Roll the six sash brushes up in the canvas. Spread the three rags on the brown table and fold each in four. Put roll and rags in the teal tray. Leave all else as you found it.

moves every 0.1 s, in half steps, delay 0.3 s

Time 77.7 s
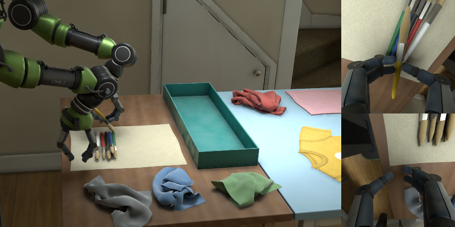C524 R436688592500600500598500519021t500481645i512518646m488519647e387599552 L450688647501600500409501459009t500514628i512488630m488488630e389603675

R497500499 L509530451498520501500
L504522475498512501500
hold
hold
hold
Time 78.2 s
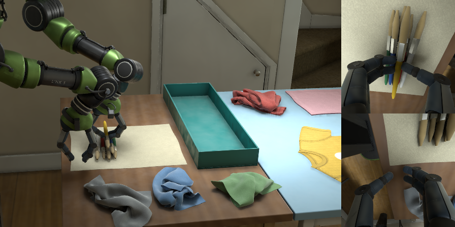C524 R436688592500600500598500519021t500481645i512518646m488519647e387599552 L453694631500600501402500481009t500514628i512488630m488488630e401602669

hold
hold
hold
L498500501
hold
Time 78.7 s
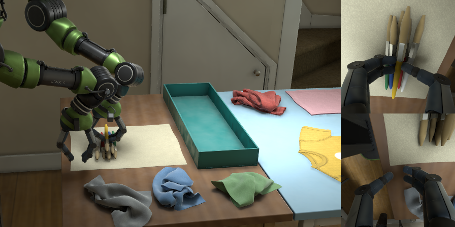C524 R436688592500600500598500519021t500481645i512518646m488519647e387599552 L453695630500600500402500482009t500514628i512488630m488488630e401602669

hold
L497500502
L494500501
L492502502
L493502499
hold
L496500500
hold
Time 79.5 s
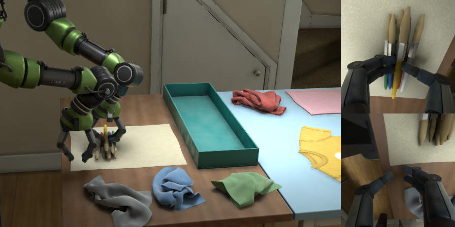C524 R436688592500600500598500519021t500481645i512518646m488519647e387599552 L452695631500600500402500482009t500514628i512488630m488488630e400602669

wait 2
Lt500498500i500501500
Lt500501500i500501500m500501500
Lt500502500i500498500m500498500
Lt500503500i500497500m500497500
Lt500503500i500496500m500495500
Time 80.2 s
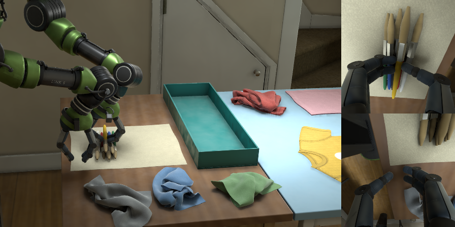C524 R436688592500600500598500519021t500481645i512518646m488519647e387599552 L452695631500600500402500482010t500514629i512488631m488488630e400602669

Li500495500m500495500
Lt500502500m500496500
hold
Lt500501500
hold
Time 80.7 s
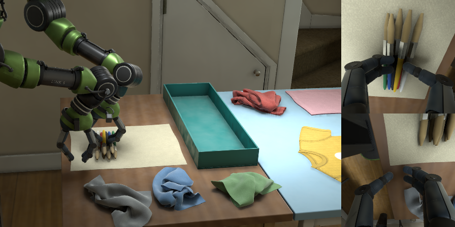C524 R436688592500600500598500519021t500481645i512518646m488519647e387599552 L452695631500600500402500482018t500518629i512483631m488483630e400602669

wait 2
L497486502
L491474508
L480462521499498498500
L467460535
L454464544
L448472550502500499500
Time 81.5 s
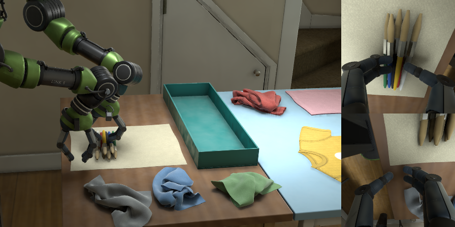C524 R436688592500600500598500519021t500481645i512518646m488519647e387599552 L451693631500600500402500482021t500520629i512481631m488481630e399603670

L446482551
L446488551
L444494552
L443498553
L442502551
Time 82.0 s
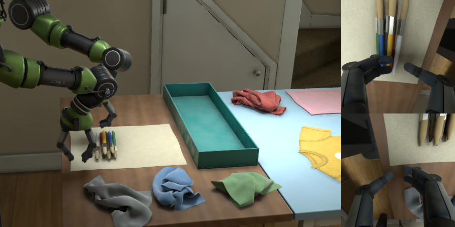C524 R436688592500600500598500519021t500481645i512518646m488519647e387599552 L441686641501600500402501481021t500520629i512481631m488481630e381603678

L442504549
L451506539
L461508529
R500500500 L478506515
L490502506
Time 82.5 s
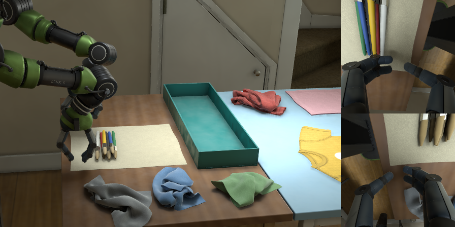C524 R436688592500600500598500519021t500481645i512518646m488519647e387599552 L430686652501600500402501481021t500520629i512481631m488481630e370601682

hold
hold
hold
Lt500503503i500498502m500498502
Lt500515512i500486511m500486511
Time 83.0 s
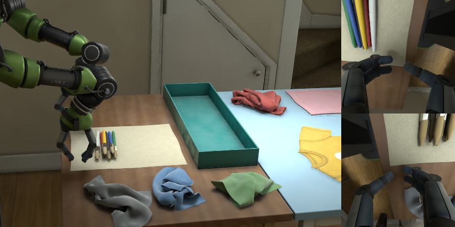C524 R436688592500600500598500519021t500481645i512518646m488519647e387599552 L425687656501600500402501481021t500520629i512481631m488481630e365600683

Lt500534518i500466517m500466517
Lt500545513i500458514m500458514
Lt500538504i500464505m500464505
hold
Lt500510498i500488498m500488498
hold
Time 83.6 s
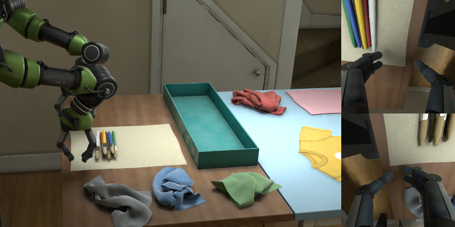C524 R436688592500600500598500519021t500481645i512518646m488519647e387599552 L425687656501600500402501481099t500560648i512444649m488443649e365600683

Li500496499m500496499
Rt500491500i500509500m500509499 Lt500491500i500508499m500508499
R499500503t500488500i500512500m500511499 L500502500t500488500i500511500m500512500
R498500505i500510500m500510500 Lt500489500i500511500m500511500
R499502507 L500502500t500489500i500511500m500511500
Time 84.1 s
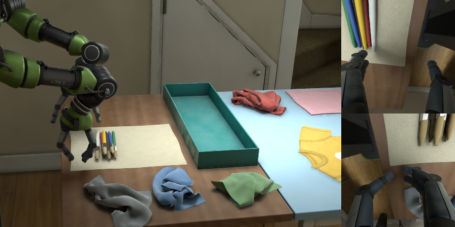C524 R436688592500600500598500519021t500481645i512518646m488519647e387599552 L425687656501600500402501481126t500575645i512427647m488427647e365600683

R498502508 L500502500t500489500i500511500m500511500
R498502508 L500504500t500489500i500511500m500511500
R499502510 Lt500489500i500511500m500511500
R499502510 L500502500t500489500i500511500m500511500
R499502510 L500502500t500489500i500511500m500511500
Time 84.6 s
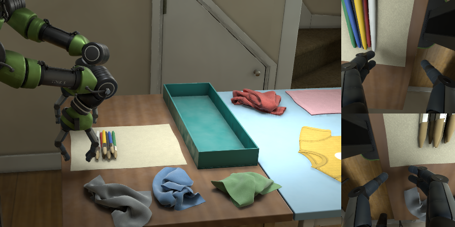C524 R436688593500600500598500519044t500469645i512530646m488530647e388600552 L425687656501600500402501481092t500556646i512446647m488447647e365600682

R496502509 L498504501t500489500i500511500m500512500
R498502508 Lt500488500i500512500m500512500
R498502508 L497504499t500498499i500502499m500502499
R499502510 Lt500494499i500505499m500505499
R499502510 L500504500t500499500i500501500m500501500
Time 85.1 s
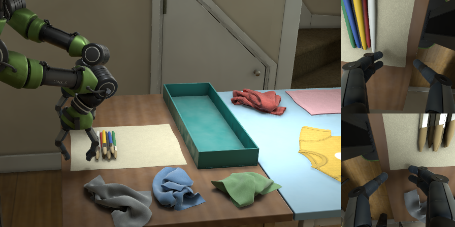C524 R436689595500600500598500519044t500469645i512530646m488530647e389600552 L425688656501600500402501481062t500540646i512461647m488461647e365600682

R499502510 Lt500495500i500504500m500504500
R498502508 L500504500t500498500
R498502508 Lt500497500
R498502508 L499504498t500500501i500501500m500500501
R499502510 Lt500499500m500500501
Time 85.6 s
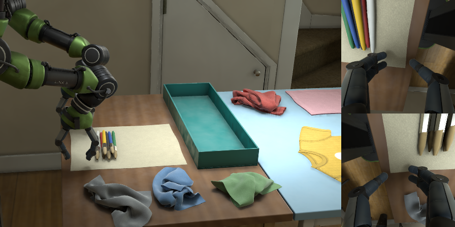C524 R436690597500600500598500519044t500469645i512530646m488530647e391600552 L425689656501600500402501481046t500532645i512468647m488469646e365600682

R499502510 L500502500t500501500
R497502511 L500502500t500500499m500501500
R496502509 L500504500
R498502508
R498502508 L500504500
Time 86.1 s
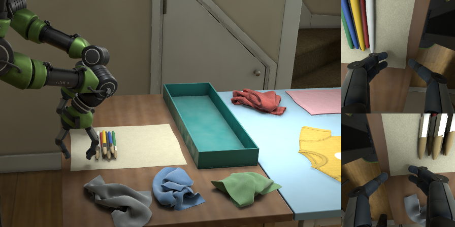C524 R435690599500600500598500519044t500469645i512530646m488530647e392601552 L425690656501600500402501481044t500531646i512470646m488470647e366600682

R499502510
R499502510 L498504501
R499502510
R498502508 L497504499
R498502508
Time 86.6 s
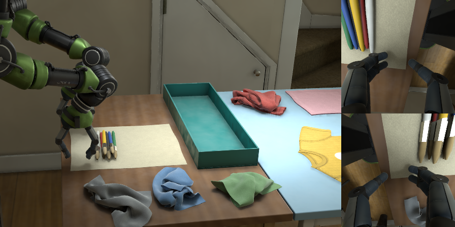C524 R435691601500600500598500519044t500469645i512530646m488530647e393601552 L425691656501600500402501481044t500531645i512470646m488470647e366600682

R498500505 L500502500
R498500505
L500500500
hold
hold
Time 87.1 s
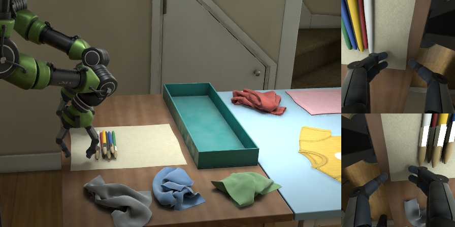C524 R435691603500600500598500519044t500469645i512530646m488530647e395601553 L425691656501600500402501481044t500531645i512470646m488470647e366600682

R500502500 L500502500m500501499
R502506499t500503500i500497500m500497500 L500506500t500497500i500503500m500504499
R503512501t500502500i500498500m500499500 L503512501t500499501i500502500m500501500
R504516500t500503500i500498500m500497500 L504516500t500498500i500502500m500503500
R505516502t500500501i500500501m500501500 L505518502t500500501i500500501m500499500
R505518502t500499500i500501500m500501500 L505516502i500500501
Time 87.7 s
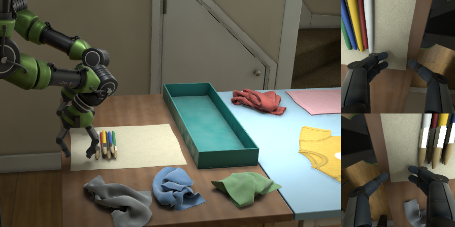C524 R435692604500600500598500519042t500470645i512529646m488529647e395601553 L425692656501600500402501481041t500530645i512471646m488472646e367601682

R505518502t500499500m500501500 L505516502500498500500i500499500
R504518500 L505516502i500500499
R504514500 L505514502
R503510501 L503512501
Ri500499500 Lt500500499
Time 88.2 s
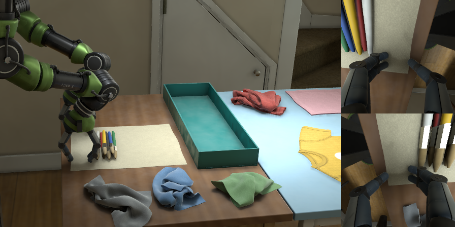C524 R436696604500600500598500519041t500470645i512529647m488529647e397602555 L426696656501600500402501481041t500530646i512471647m488472646e370601681

R500504500
L502504499500500500500
hold
L500504500
Rm500501501 Lt500496500i500502500m500502500
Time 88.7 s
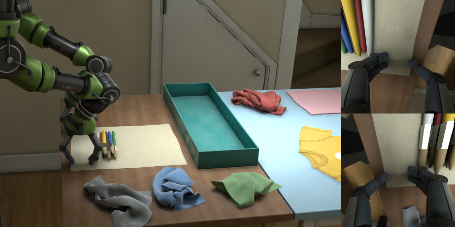C524 R437697604500600500598500519041t500470645i512528646m488528646e398602556 L427697656500600500402500481041t500530645i512472646m488471646e371601680

Lt500494499i500504500m500504500
Rt500504501i500496501m500497501 Lt500492498i500506499m500506499
R502504499t500505500i500496500m500496500 L503504501t500489497i500509498m500509498
R503504501t500505500i500495500m500495500 L503502501t500490497i500509498m500509498
R505504502t500506500i500495500m500495500 L505502502t500492498i500508499m500508499
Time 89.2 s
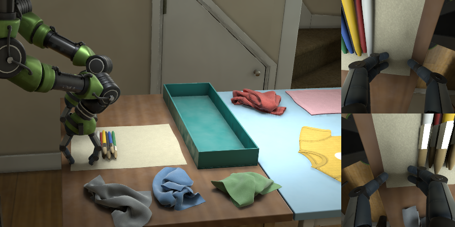C524 R437697604500600500598500519041t500470645i512528646m488528646e398602556 L427697656500600500402500481035t500526644i512474646m488474646e371601680

R505504502i500495500m500495500 L505500502t500494499i500506499m500506499
R507504501t500505500i500495500m500496500 L507500501t500495500i500505500m500505500
Rt500505500i500495500m500496500 L507500501t500496500i500505500m500505500
R504504500t500505500i500495500m500496500 L507500501t500496500i500505500m500505500
R505504502t500505500i500495500m500496500 L505498502t500496499i500505499m500505499
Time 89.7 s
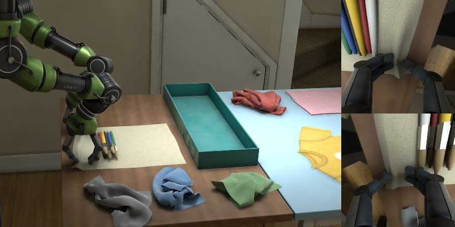C524 R438697604500600500598500519027t500477646i512521646m488521646e398602557 L428698656500600500402500481011t500513641i512485644m488485644e372602680

R507504501t500505500i500495500m500496500 L505498502t500496499i500504499m500504499
R507504501t500504500i500496500m500496500 L505500502t500496499i500504499m500504499
R507502501t500504500i500496500m500496500 L507500501t500497500i500503500m500503500
Rt500504500i500496500m500496500 L507500501
R505502502t500504500i500496500m500496500 L507500501t500497500i500503500m500503500
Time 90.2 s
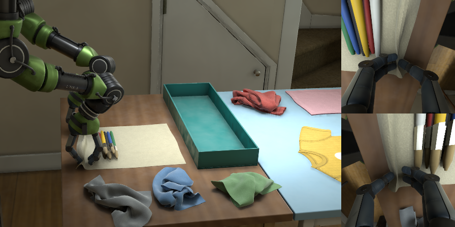C524 R440697605500600500598500519013t500485645i512514646m488515646e399602558 L430698657500600500402500481000t500507641i512491643m488492643e373602679

R507502501t500504500i500496500m500496500 L505500502i500503499m500504499
Rt500504501i500496501m500496501 Lt500496499i500504499
Rt500504501i500496501m500496501 Lm500504499
Rt500504500i500496500m500496500 Li500504499
Rt500505500i500494500m500495500 Lt500495499m500505499
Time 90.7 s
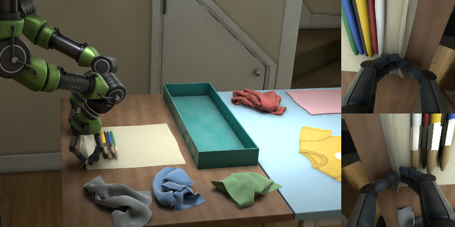C524 R441697605500600500598500519001t500491645i512509646m488509646e400603559 L431698657500600500402500481000t500506642i512493644m488493644e374602679

Rt500504500m500494500 Lt500495498
Rt500501499i500498499 Li500505499
Rt500508497i500493497m500494497 L500500500t500494498m500506498
Rt500513494i500489495m500491495
Rt500517492i500487494m500488494 Li500505498
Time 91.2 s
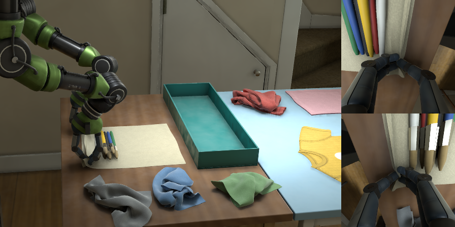C524 R442697605500600500598500519000t500493647i512506648m488506648e400602559 L431698657500600500402500481000t500506642i512494644m488494645e374602679

Lt500493497i500506498
Lm500506498
R499502498 L500498500
R499496498 L500492500
R502490499 L502486499m500507497
R503484501 L503482501
R505480502 L505480502t500492497i500506497
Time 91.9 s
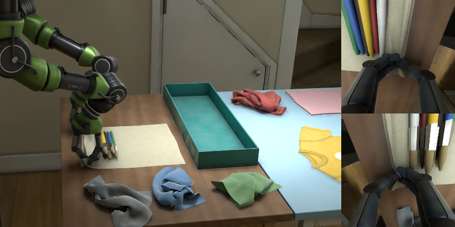C524 R441697605500600500598500519000t500494646i512506647m488505647e400603559 L432697657500600500402500481000t500506643i512494645m488494645e374602679

R507480501 L508480502
R510480501 L510482501
R513484502 L513484502501500497500
R513488502 L511488503i500507497
R510490501 L508490502
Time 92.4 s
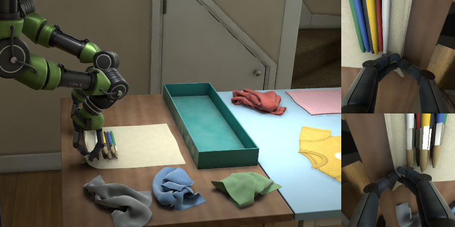C524 R443693605500600500598500519000t500494646i512506647m488505647e399602558 L433693657500600500402500481000t500506643i512494645m488494645e374602679

L505494502
hold
hold
hold
hold
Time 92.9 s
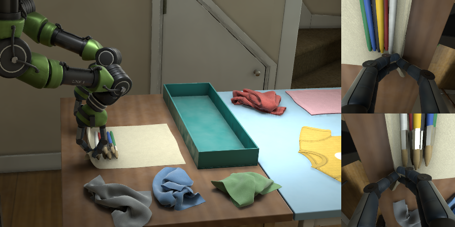C524 R445691605500600500598500519000t500494646i512506647m488505647e400603559 L435691658501600500402501481000t500506643i512494645m488494645e374602678

hold
L497500499
R496500500 L495500498 B502500500
R490500499 L489500497 B504500500
R485500497 L485500497 B507500500
R479500496 L480500497 B509500500
R474500494 L475500496 B512500500
R469500494 L469500494 B513500500
R467500494 L467500494 B514500500
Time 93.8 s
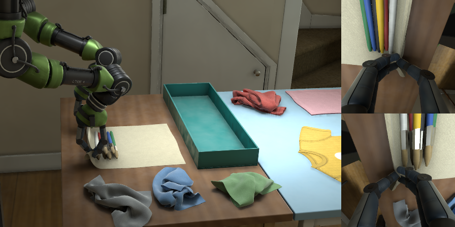C524 R445691606500600500598500519000t500494646i512506647m488505647e401602558 L435691658501600500402501481000t500506643i512494645m488494645e375602680

R467500494 L464500493 B515500500
R464500493 L462500494 B515500500
R467500494 L467500494 B514500500
R468500493 L469500494 B513500500
R471500493 L472498495 B511500500
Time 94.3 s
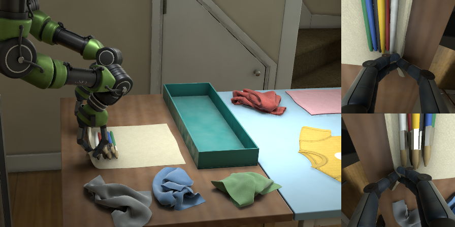C524 R446691606500600500598500519000t500494646i512506647m488505647e405601555 L436691658501600500402501481000t500506643i512494645m488494645e377600684

R476498495 L475500496 B509500500
R482498496 L480500497 B506500500
R487500498 B504500500
L493498499
hold
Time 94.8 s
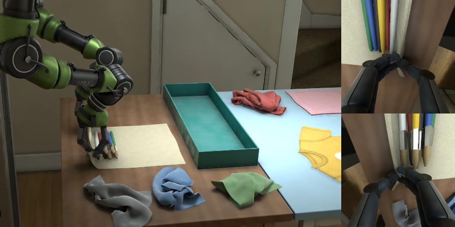C524 R446691606500600500598500519000t500494646i512506647m488505647e408600552 L436691658501600500402501481000t500506643i512494645m488494645e378599687

hold
R499498498
hold
hold
hold
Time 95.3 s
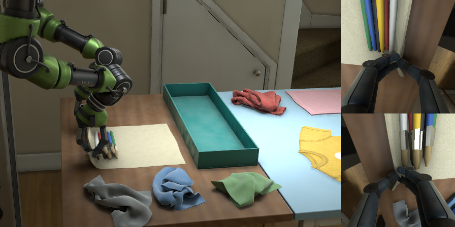C524 R445691606500600500598500519000t500494646i512506647m488505647e409600552 L435691658501600500402501481000t500506643i512494645m488494645e378599688

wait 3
R500502500e504492503 L500502500e503492498
Re506484506 Le508484498
Re510474510 Le513474495
Re511468512 Le515468494
Re512464514 Le518464495
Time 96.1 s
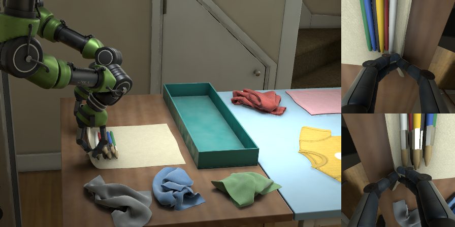C524 R445691606500600500598500519000t500494646i512506647m488505647e409599552 L435691658501600500402501481000t500506643i512494645m488494645e379598688

Re512464514 Le518464495
R499498498e511468512 L498498501e515468494
Re509474508 Le511474496
hold
hold
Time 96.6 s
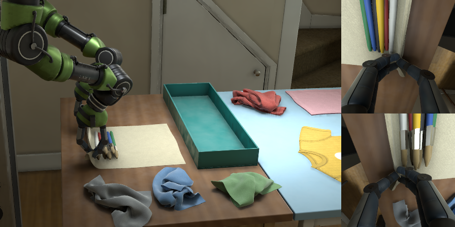C524 R445691606500600500598500519000t500494646i512506647m488505647e412591555 L435691658501600500402501481000t500506643i512494645m488494645e383591686

hold
hold
R501494502 L500494500
R503490501 L503490501
R508486502499500503500 L508486502499500503500
R512484500 L513484502
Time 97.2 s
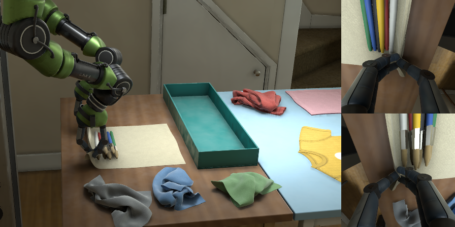C524 R445691606500600500598500519000t500494646i512506647m488505647e412590556 L435691658501600500402501481000t500506643i512494645m488494645e384589686

R517482502500500504500 L515482503500500504500
R518484504500500504500 L518482504500500504500
R521486504498500505500 L519484505498500505500
R521488504 L521486504
R521488504497500504500 L521488504498500505500
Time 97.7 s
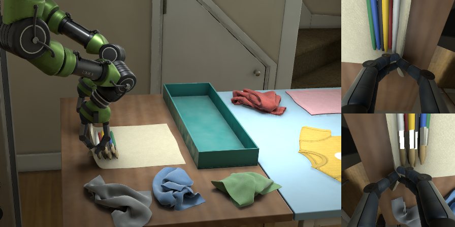C524 R448688606497600500598503519000t500494646i512506647m488505647e413590557 L438688658499600500402499481000t500506643i512494645m488494645e385589685

R521490504498500505500 L521490504500500504500
R523492503498500505500 L523492503500500504500
R523494503498500505500 L523494503500500504500
R523494503498500505500 L524496505498500505500
R523496503498500505500 L524496505498500505500
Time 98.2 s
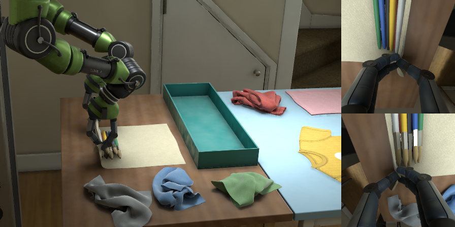C524 R453685607493600499598507519000t500494646i512506647m488505647e416591561 L443685659495600499402495481000t500506643i512494645m488494645e389590682

R524496505 L524496505498500505500
R524498505498500505500 L524496505500500504500
R524498505 L524498505500500504500
R523500503498500505500 L521500504498500505500
R520500503 L518500504498500505500
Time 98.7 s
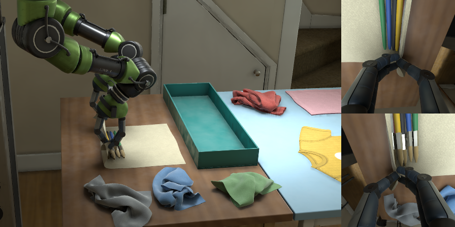C524 R458685608490599498598510519000t500494646i512506647m488505647e419591565 L448684660491600498402491481000t500506643i512494645m488494645e394591680

R515500503499500503500 L514500504
L508498502501500502500
hold
hold
hold
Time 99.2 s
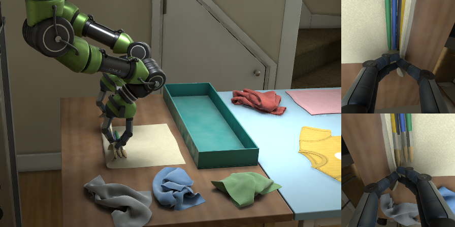C524 R463685609486599498597514518000t500494646i512506647m488505647e425592569 L452685661488599497403487481000t500506643i512494645m488494645e401592679

hold
hold
hold
R504500500 L503500501
R510500501 L508500502
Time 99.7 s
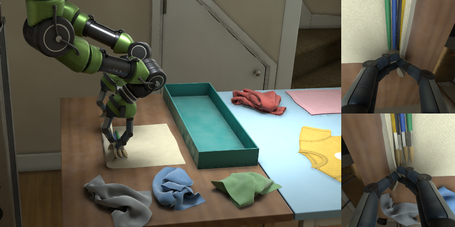C524 R462685609486599497597514518000t500494646i512506647m488505647e425592569 L452684661488599497403487481000t500506643i512494645m488494645e401592679

R515500503 L515502503
R520502503 L521502504
R524502502 L525502504
R527504503 L526502506
R526504506501500502500 L526502506
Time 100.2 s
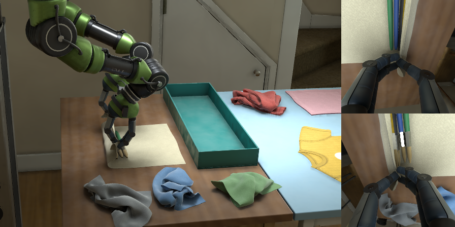C524 R465685609486599498597514518000t500494646i512506647m488505647e427592571 L455685662488599497403487481000t500506643i512494645m488494645e404592678

R525504504499500503500 L525504507501500502500
R525504504 L525504507499500503500
R525506504 L524506505
R524508505499500503500 L525506504
R524508505 L524508505501500502500
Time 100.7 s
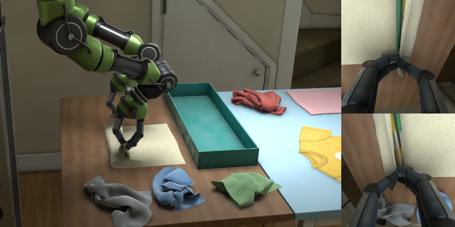C524 R471686610485599497597515518000t500494646i512506647m488505647e433591575 L461686663487599497403486481000t500506643i512494645m488494645e411591677

R523510503 L524510505499500503500
R524512502499500503500 L522512506500500504500
R522516502 L521514504
R521516504499500503500 L521516504499500503500
R515520503499500503500 L516520505499500503500
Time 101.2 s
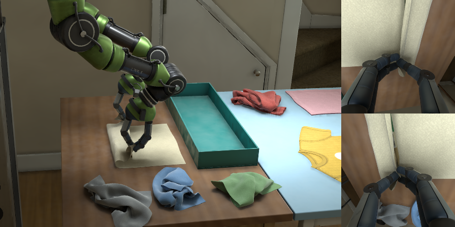C524 R477688612483599497597517518000t500494646i512506647m488505647e441590579 L467688664484599497403484481000t500506643i512494645m488494645e419591677

R513520502 L514520504499500503500
R510524501499500503500 L510524501499500503500
R507524501499500503500 L505524502
R502520499 L503520501501500502500
R499514498 L500514500
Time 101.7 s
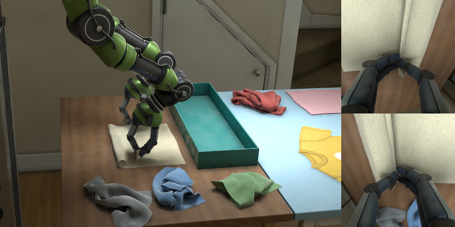C524 R481693612481598497596520518000t500494646i512506647m488505647e450587584 L471693665482598496404482481000t500506643i512494645m488494645e429588676

L497508499
hold
R497500499
hold
hold
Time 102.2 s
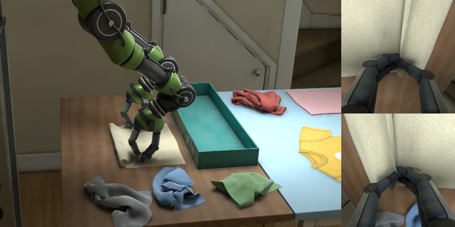C524 R481696612480598496596521518000t500494646i512506647m488505647e455585587 L471696665481598497404481481000t500506643i512494645m488494645e435587676

R497500499 L496500500498500501500
R495500498499498503500 L495500498
R489500497 L490500499499500503500
R486500496499500503500 L487500498
R484502495499500503500 L485500497500500504500
